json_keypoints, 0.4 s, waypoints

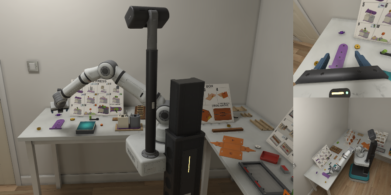R 591 553 125, 77 4 -63, 5 -100 0, 82. Base. Camera -1054 566 711, 88 -36 -30, -37 -93 1
{"arm": {"points": [498.2, 548.6, 201.1, 588.3, 604.5, 125.1, 593.3, 502.4, 124.8]}, "base": [0.0, 0.0, 0.000]}

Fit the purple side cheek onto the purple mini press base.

{"arm": {"points": [507.1, 609.1, 150.2, 613.3, 631.0, 77.7, 584.3, 533.0, 77.7]}, "base": [-0.1, 0.0, 0.000]}
